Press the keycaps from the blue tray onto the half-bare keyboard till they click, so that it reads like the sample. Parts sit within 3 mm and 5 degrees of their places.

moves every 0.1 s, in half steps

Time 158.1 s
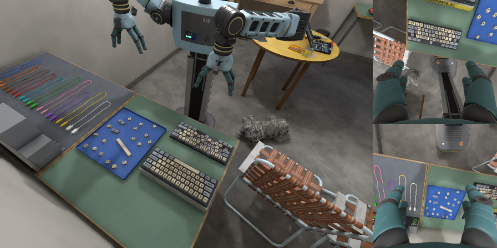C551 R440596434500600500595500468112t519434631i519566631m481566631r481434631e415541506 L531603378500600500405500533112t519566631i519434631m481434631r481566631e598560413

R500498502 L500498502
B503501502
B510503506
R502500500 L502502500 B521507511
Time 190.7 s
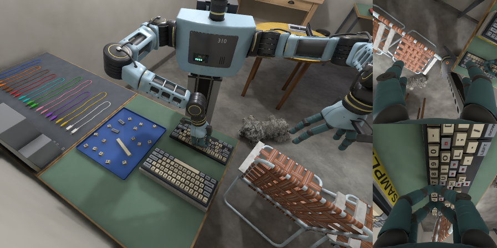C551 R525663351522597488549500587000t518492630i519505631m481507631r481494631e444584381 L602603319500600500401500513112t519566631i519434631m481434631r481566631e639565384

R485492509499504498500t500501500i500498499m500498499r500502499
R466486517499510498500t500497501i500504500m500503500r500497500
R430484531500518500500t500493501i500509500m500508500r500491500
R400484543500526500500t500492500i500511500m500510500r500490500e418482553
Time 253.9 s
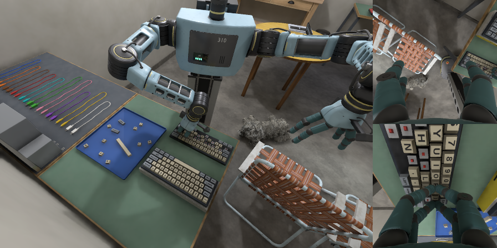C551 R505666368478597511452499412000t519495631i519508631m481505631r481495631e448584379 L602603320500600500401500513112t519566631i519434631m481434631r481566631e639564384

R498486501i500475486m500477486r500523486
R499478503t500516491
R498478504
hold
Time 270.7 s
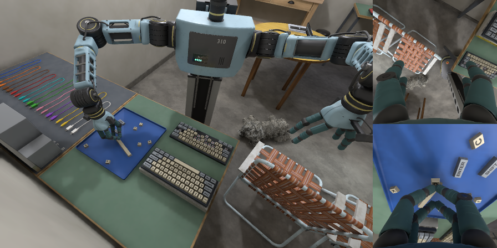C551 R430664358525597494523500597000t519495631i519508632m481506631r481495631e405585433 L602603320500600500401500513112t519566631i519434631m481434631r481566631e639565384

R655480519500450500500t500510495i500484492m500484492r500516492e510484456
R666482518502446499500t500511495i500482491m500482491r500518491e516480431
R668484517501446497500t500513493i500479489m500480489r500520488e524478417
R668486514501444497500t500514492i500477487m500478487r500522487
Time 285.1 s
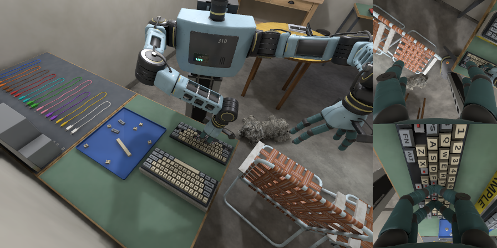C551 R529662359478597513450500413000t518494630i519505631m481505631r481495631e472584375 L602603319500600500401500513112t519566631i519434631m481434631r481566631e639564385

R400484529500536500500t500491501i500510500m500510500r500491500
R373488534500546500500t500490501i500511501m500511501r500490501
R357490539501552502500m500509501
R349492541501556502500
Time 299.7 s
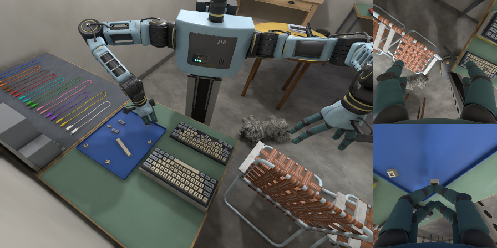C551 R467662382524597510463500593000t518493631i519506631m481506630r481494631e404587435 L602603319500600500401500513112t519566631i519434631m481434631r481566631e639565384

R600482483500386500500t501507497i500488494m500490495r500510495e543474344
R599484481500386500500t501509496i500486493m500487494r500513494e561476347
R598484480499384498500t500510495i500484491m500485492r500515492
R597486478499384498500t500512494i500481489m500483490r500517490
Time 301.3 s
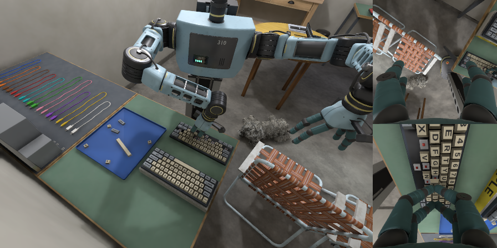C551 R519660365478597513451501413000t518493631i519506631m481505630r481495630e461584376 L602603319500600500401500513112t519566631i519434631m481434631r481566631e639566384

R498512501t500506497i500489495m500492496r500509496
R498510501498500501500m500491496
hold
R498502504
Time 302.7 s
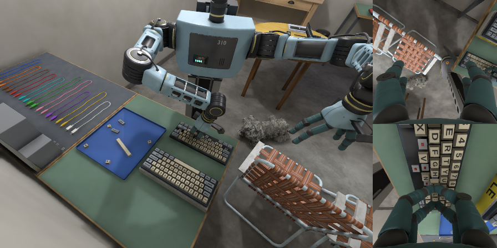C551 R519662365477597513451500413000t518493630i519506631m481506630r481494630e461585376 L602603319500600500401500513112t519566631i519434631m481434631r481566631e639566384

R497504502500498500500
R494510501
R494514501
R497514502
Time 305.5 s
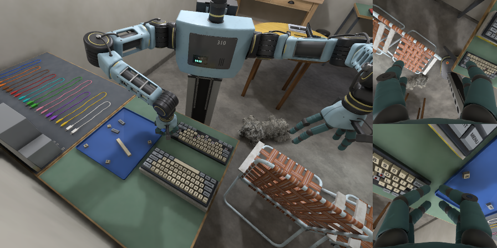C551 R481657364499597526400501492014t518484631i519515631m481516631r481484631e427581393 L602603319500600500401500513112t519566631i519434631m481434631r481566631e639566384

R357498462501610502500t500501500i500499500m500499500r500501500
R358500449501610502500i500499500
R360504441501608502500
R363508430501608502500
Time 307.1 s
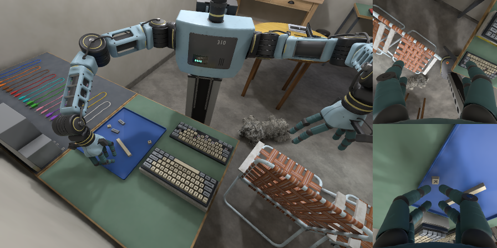C551 R427665331526597501495500600014t518485631i519515631m481515631r481485631e417588404 L602603319500600500401500513112t519566631i519434631m481434631r481566631e639566384

R502502503
hold
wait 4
R504498502
hold
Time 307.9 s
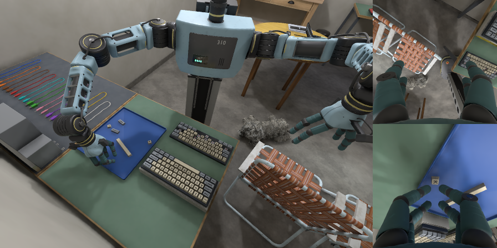C551 R427666331526597501495500600014t518485631i519515631m481515631r481485631e416588404 L602603319500600500401500513112t519566631i519434631m481434631r481566631e639566384

hold
hold
R501508502500506500500
R504518502500510500500
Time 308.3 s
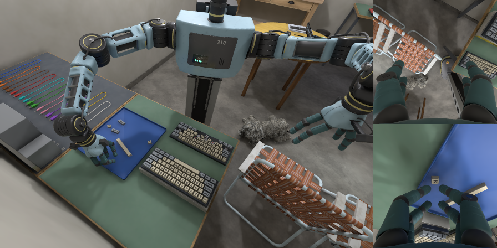C551 R428666331526597501497500600014t518485631i519515631m481515631r481485631e416588404 L602603319500600500401500513112t519566631i519434631m481434631r481566631e639566384

R504520502500510500500
R504514502t500504500i500495500m500495500r500505500
R501508502
R501504502t500504500i500495500m500495500r500505500
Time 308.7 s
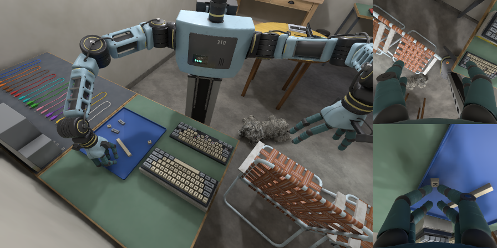C551 R428669331526597500500500600007t518489631i519512631m481511631r481489631e417589404 L602603319500600500401500513112t519566631i519434631m481434631r481566631e639566384

Rt500504500i500495500m500495500r500505500
Rt500504500i500495500m500495500r500505500
Rt500504500i500495500m500495500r500505500
Rt500504500i500496500m500496500
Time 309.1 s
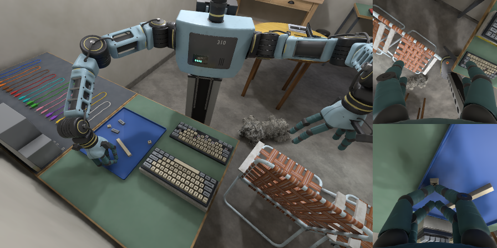C551 R428669331526597500500500600000t518493631i519507631m481507632r481493632e417589403 L602603319500600500401500513112t519566631i519434631m481434631r481566631e639566384

Rt500503499i500495498m500494498r500506498
Rt500509496i500486493m500485493r500515493
R499498503t500514492i500478487m500478487r500522487
R502492503500498500500t500516491i500476485m500475485r500524485
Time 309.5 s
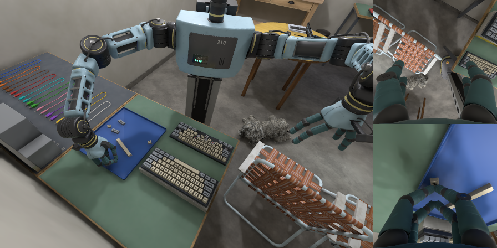C551 R428669331526597500500500600000t518493631i519507631m481505631r481495631e417589404 L602603319500600500401500513112t519566631i519434631m481434631r481566631e639566384

R511480514500490500500t500514493i500479488m500479488r500521488
R526470526500476500500t500509496i500485493m500486493r500513493
R549468549500452500500t500507497i500488494m500489494r500511495
R574472570500428500500t500508497i500487494m500487494r500512494
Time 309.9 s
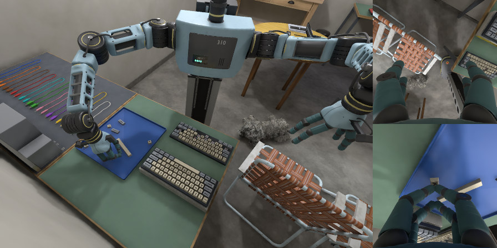C551 R434665337525597505481500598000t518493631i519507631m481506631r481494631e415587406 L602603319500600500401500513112t519566631i519434631m481434631r481566631e639566384

R596476584500408500500t500510496i500484492m500485492r500515492
R612478593502396499500t500511495i500482491m500482491r500517491e495482508 Le498502497
R619480591502390499500t500513494i500480489m500480489r500520489
R623482586502388499500t500514492i500478487m500478487r500522487
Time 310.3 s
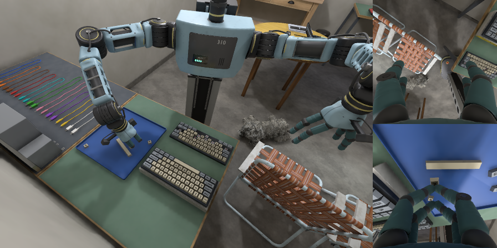C551 R453661352517597518427500568000t519493631i519507631m481505631r481495631e413584409 L602603319500600500401500513112t519566631i519434631m481434631r481566631e639566384

R627486577502388499500t500516491i500475485m500476485r500524485
R629486568502388499500r500524486
R632488557502388499500t500515492e560488423
R634490549502388499500
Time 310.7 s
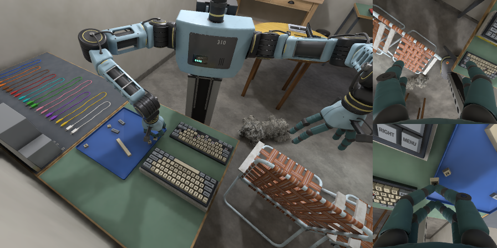C551 R475659364501597525400499506000t519494631i519507632m481505631r481495631e419582401 L602603319500600500401500513112t519566631i519434631m481434631r481566631e639566384

R636494538502388499500
R640496529502388499500
R641498519502388499500
R637500509502392499500
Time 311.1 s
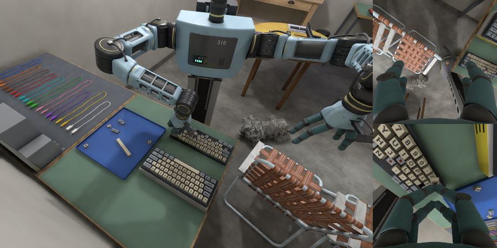C551 R500658368484596521419499441000t519494631i519507632m481505631r481495631e437582384 L602603319500600500401500513112t519566631i519434631m481434631r481566631e639566384

R617504503501410497500
R589508499501432497500e594504466
R554508500499456498500
R526508500499476498500
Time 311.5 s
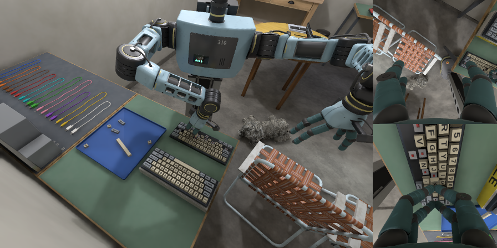C551 R515659368477596514449500414000t519494631i519507632m481505631r481495631e456582377 L602603319500600500401500513112t519566631i519434631m481434631r481566631e639566384

R509510499t500513493i500479488m500480488r500520488
R501512502t500508496i500485493m500486493r500513493
R499512503t500507497i500488494m500489495r500511495
R499510503
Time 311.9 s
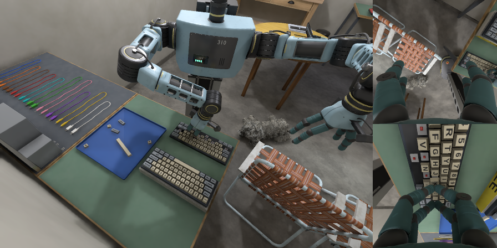C551 R515662367477596513451500413000t519493631i519507631m481505631r481494631e457583376 L602603319500600500401500513112t519566631i519434631m481434631r481566631e639566384

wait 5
R497500502
hold
hold
hold
R497504502500502500500
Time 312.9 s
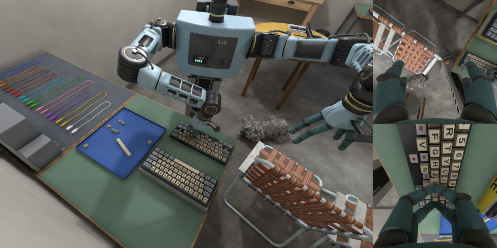C551 R515662367477596513451500413000t519493631i519507631m481505631r481494631e457584376 L602603319500600500401500513112t519566631i519434631m481434631r481566631e639566384

R495510503500504500500
R495514503
R497516502
R498516501t500507497i500488494m500487494r500513494
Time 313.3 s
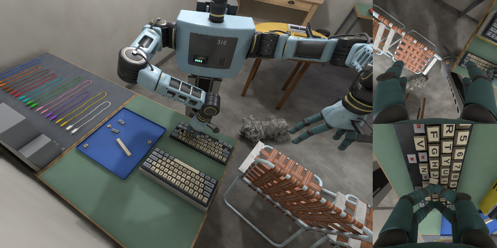C551 R515664368478596514449500414000t518494630i519505631m481505631r481494631e457585376 L602603319500600500401500513112t519566631i519434631m481434631r481566631e639566384

R497522499t500509496i500486493m500485492r500515492
R497526499t500507497i500488494m500487493r500513493
R496530498t501505498i500492497m500491496r500509496
hold
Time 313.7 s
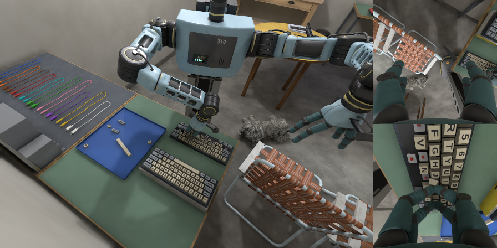C551 R514665368478597513449500414000t517493630i519505630m481505631r481494631e457585376 L602602320500600500401500513112t519566631i519434631m481434631r481566631e638566384

R501502497500500500500
R501500497
hold
hold
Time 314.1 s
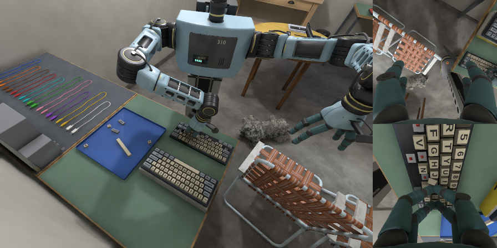C551 R514665368479597513449501414000t517492631i519504630m481506631r481494631e456585377 L602603319500600500401500513112t519566631i519434631m481434631r481566631e638566384

hold
hold
R501502502
R499500503m500492496r500509496
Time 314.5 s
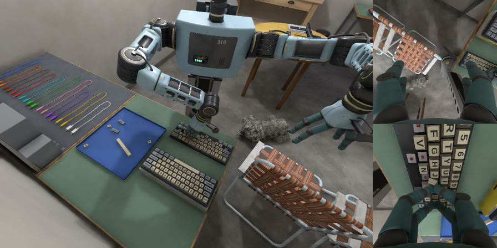C551 R514665368478597513449500414000t517492631i519504631m481506631r481494631e456585376 L602603320500600500401500513112t519566631i519434631m481434631r481566631e639566384

R498500504t501506498i500494497r500508496
R498498504
R498500501
R501502497i500493497m500491496r500509496
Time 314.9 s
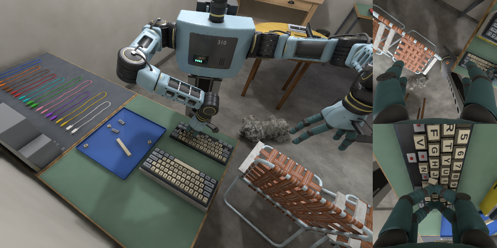C551 R514664368478597513449500414000t518493631i519505631m481506631r481494631e456585377 L602603319500600500401500513112t519566631i519434631m481434631r481566631e639566384

R501498497
R502490499
R500486500
Rt501506497i500491496m500489495r500511495
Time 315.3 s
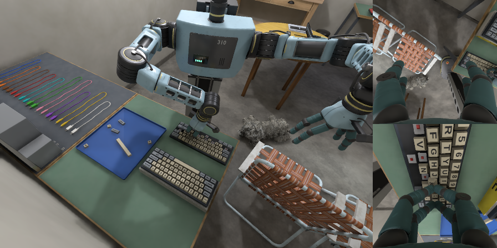C551 R515663367478597513449500414000t518493631i519505631m481506631r481494631e456585377 L602603319500600500401500513112t519566631i519434631m481434631r481566631e639566384

Rt500507497i500489495m500488495r500512495
Rt500508496i500488494m500487493r500513493
Rt500509496i500487493m500486493r500514493
Ri500486493m500485492r500515492
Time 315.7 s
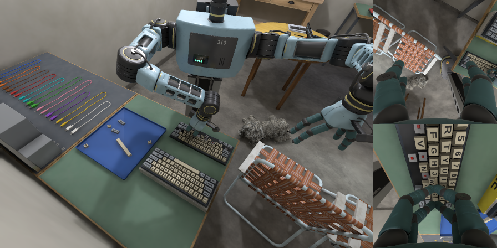C551 R515663367478597513449500414000t518494631i519505631m481505631r481494631e456584377 L602603319500600500401500513112t519566631i519434631m481434631r481566631e639566384

R499500503498510501500t500508496i500488494m500487493r500513493
R501500506494522499500t500503499i500496498m500495497r500506497
R504500510490536499500t500497500i500504500m500503499r500497499
R505500511487548498500t501495500i500506500m500506500r500494500
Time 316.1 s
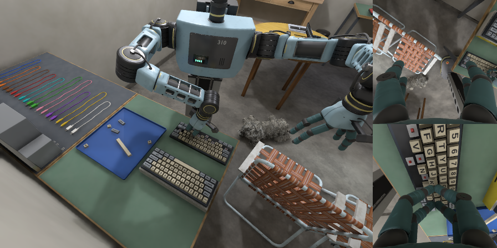C551 R515663368480597512437497422000t518492631i519507631m481507631r481493631e455584377 L602603319500600500401500513112t519566631i519434631m481434631r481566631e639566384

R506500513486556497500
R507500512483562496500
R507502512483568496500m500501500r500499500
R510502513482570497500
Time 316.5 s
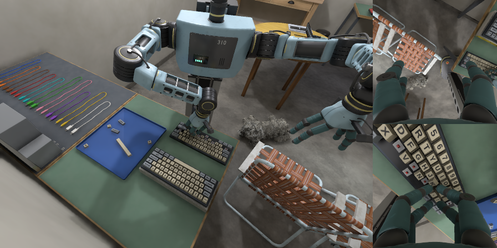C551 R517663370486599509412492453006t519489631i519511631m481511631r481489631e453584377 L602603319500600500401500513112t519566631i519434631m481434631r481566631e639566384

R510504513482572497500t500501500
R512504512482574497500i500499500m500499500r500501500
R512504509482574497500
R511502507482572497500
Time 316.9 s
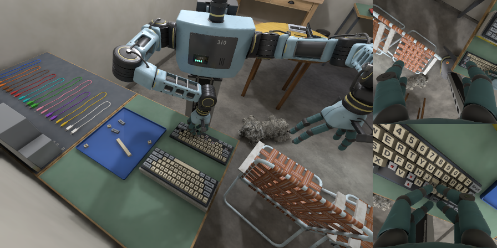C551 R519664371491600503400491497004t519490631i519510631m481510631r481489631e452584378 L602603319500600500401500513112t519566631i519434631m481434631r481566631e639566384

R511502507482566497500
R510502505483562496500e506496499
R509502504486556497500
R508502502487548498500
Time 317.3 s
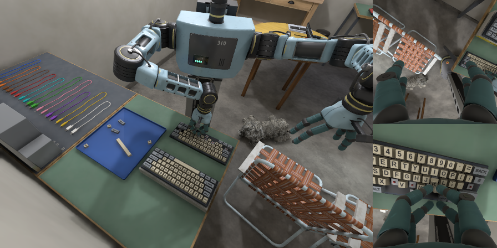C551 R521664371492600496406494535004t519490631i519510631m481510631r481490631e453584377 L602603319500600500401500513112t519566631i519434631m481434631r481566631e639566384

R506500501492534498500
R502500503
hold
R498500504500502500500
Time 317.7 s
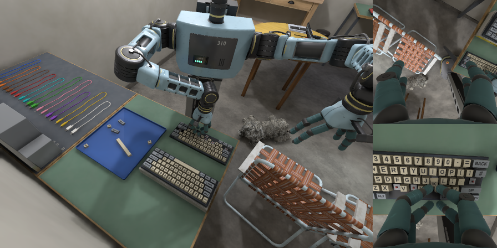C551 R522664372493600494411496545004t519490631i519510631m481510631r481490631e454584377 L602603319500600500401500513112t519566631i519434631m481434631r481566631e639566384

hold
R498500501
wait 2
R498504501
R498510501499502498500
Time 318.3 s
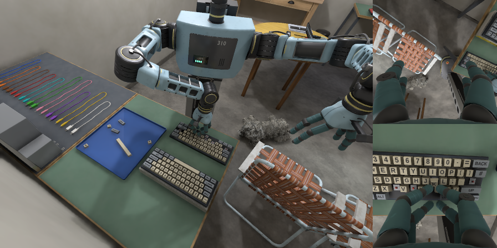C551 R522665371492600495411496545004t519490631i519510631m481510631r481490631e454584377 L602603319500600500401500513112t519566631i519434631m481434631r481566631e639566384

R498512501
R498512501m500499500
R498508501t500504500i500496500m500495500r500504500
R498506501
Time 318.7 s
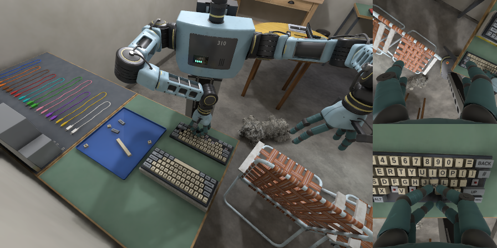C551 R522667371493600494411496546003t519490631i519509631m481509631r481490631e454585377 L602603319500600500401500513112t519566631i519434631m481434631r481566631e639566384

Ri500496500m500495500r500504500
Rt500502500i500498500m500499500
Rt500505498i500491496m500491496r500509496
Rt500510495i500483491m500482490r500518491
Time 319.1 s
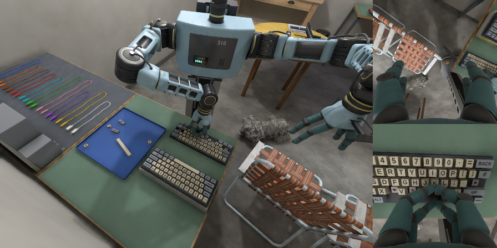C551 R522667371493600494411496546000t519494630i519507631m481506631r481493631e454585377 L602603319500600500401500513112t519566631i519434631m481434631r481566631e639566384

Rt500514492i500477486m500477485r500523486
Rm500478487
R499500503r500521487
R499496503
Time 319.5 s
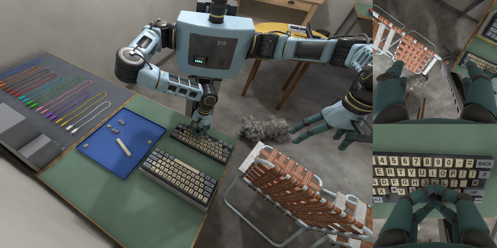C551 R522667371493600494411496546000t519494630i519507631m481505630r481494630e454585377 L602603319500600500401500513112t519566631i519434631m481434631r481566631e639566384

R499490503
R498484501
R496480498514502492500
R492480491533504477500
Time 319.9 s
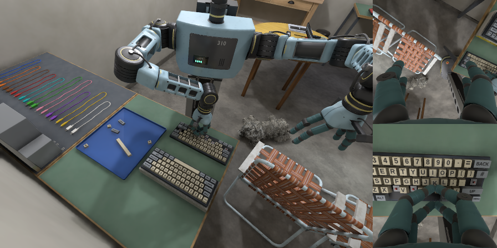C551 R522665371494600496411496546000t519494630i519507631m481505630r481495630e453585377 L602603319500600500401500513112t519566631i519434631m481434631r481566631e639566384

R488482484552506466500
R483482480560508461500
R485486483548506468500
R492492491528504480500
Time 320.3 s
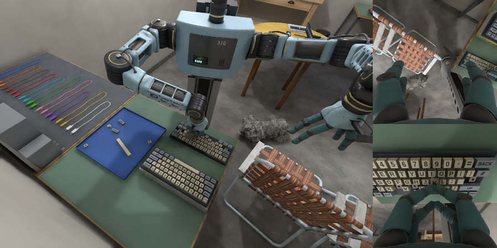C551 R520662368515595528413499549000t519494630i519507631m481505630r481495630e443591381 L602603319500600500401500513112t519566631i519434631m481434631r481566631e639566384

hold
hold
R499500503
hold
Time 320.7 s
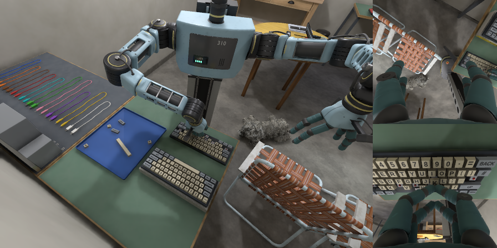C551 R520661368518593532413500550000t519494630i519507631m481505630r481495630e442593382 L602603319500600500401500513112t519566631i519434631m481434631r481566631e639566384

hold
R499500503497500502500
R502500508486500508500
R505502511474500516500
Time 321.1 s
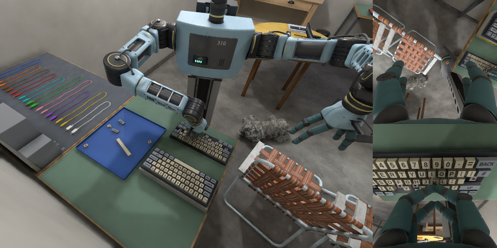C551 R520662368517594530413500550000t519494630i519507631m481505630r481495630e443592382 L602603319500600500401500513112t519566631i519434631m481434631r481566631e639566384

R508506516462500526500
R509508518456500532500
R510510517455500530500
R508510514460500527500
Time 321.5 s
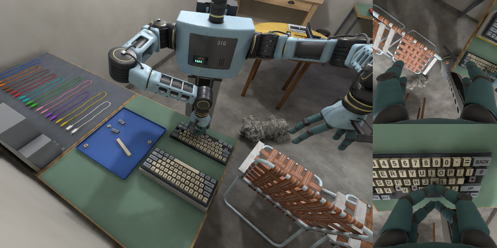C551 R522663370500600506414497550000t519494630i519507631m481505630r481495630e450586379 L602603319500600500401500513112t519566631i519434631m481434631r481566631e639566384

R504506510473500517500
hold
hold
hold
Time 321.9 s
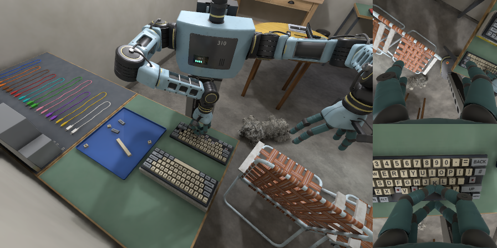C551 R522664371492600494414497551000t519494630i519507631m481505630r481495630e454584377 L602603319500600500401500513112t519566631i519434631m481434631r481566631e639566384

hold
hold
R499504503
R499510503
R499512503
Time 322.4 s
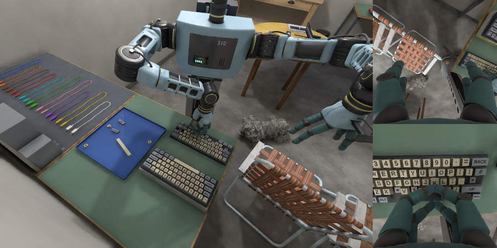C551 R522665371492600494414497551000t519494630i519507631m481505630r481495630e455584377 L602603319500600500401500513112t519566631i519434631m481434631r481566631e639566384

R499512503
R499510503
hold
R497502502
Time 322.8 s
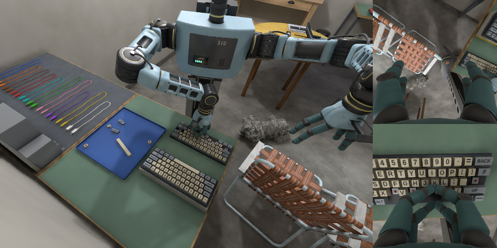C551 R522667371492600494414496551000t519494630i519507631m481505630r481495630e455585377 L602603319500600500401500513112t519566631i519434631m481434631r481566631e639566384

Rt499513493i500478487
Rt499510495i500483491m500485491r500515491
R498498501t499502499i500494497m500496497r500505497
Rt500497501i500502500m500504501r500497501
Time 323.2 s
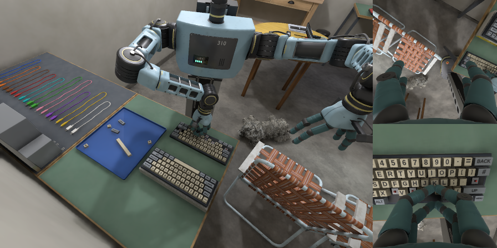C551 R522667371492600494414497551000t519494630i519506630m481505630r481494630e455585377 L602603319500600500401500513112t519566631i519434631m481434631r481566631e639566384

Ri500504501m500504501r500496501
R499494503m500503501
R498490501502500499500
R496486498512500493500
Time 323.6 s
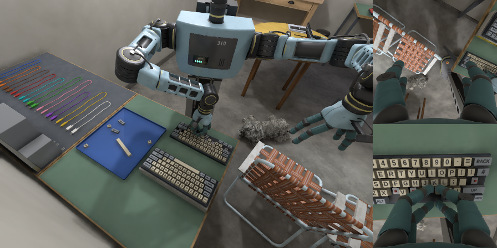C551 R522666371493600494414497550002t519491631i519509631m481509631r481491631e455585377 L602603319500600500401500513112t519566631i519434631m481434631r481566631e639566384

R492486495523500484500m500501500
R490488492530500477500
R490490492534500475500
R490494492530500477500e465518515
